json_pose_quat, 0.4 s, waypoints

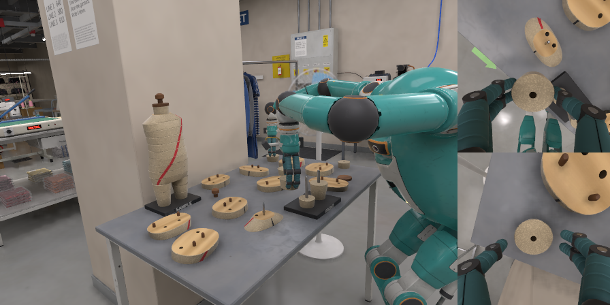R 487 -611 774, 0 0 -100, 12 99 0, 85, tips 0 -52 145, 12 51 146, -12 50 146. L 460 134 871, 1 0 -100, 12 -99 0, 53, tips 0 35 145, 12 -34 146, -12 -35 147. Base. Camera 534 1041 1195, 12 -96 -24, -99 -10 -7
{"right": {"position": [0.487, -0.611, 0.774], "rotation": [0.000, -0.060, -0.998, 0.002], "gripper": 0.085, "thumb": [0.000, -0.052, 0.145], "index": [0.012, 0.051, 0.146], "middle": [-0.012, 0.050, 0.146]}, "left": {"position": [0.460, 0.134, 0.871], "rotation": [0.001, -0.998, -0.062, -0.005], "gripper": 0.053, "thumb": [0.000, 0.035, 0.145], "index": [0.012, -0.034, 0.146], "middle": [-0.012, -0.035, 0.147]}, "base": [0.000, 0.000, 0.000]}

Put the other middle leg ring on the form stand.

{"right": {"middle": [-0.012, 0.049, 0.146]}, "left": {"position": [0.396, 0.036, 0.880], "rotation": [-0.001, -0.998, -0.061, -0.002], "gripper": 0.038, "thumb": [0.000, 0.017, 0.141], "index": [0.012, -0.021, 0.144], "middle": [-0.012, -0.021, 0.144]}}
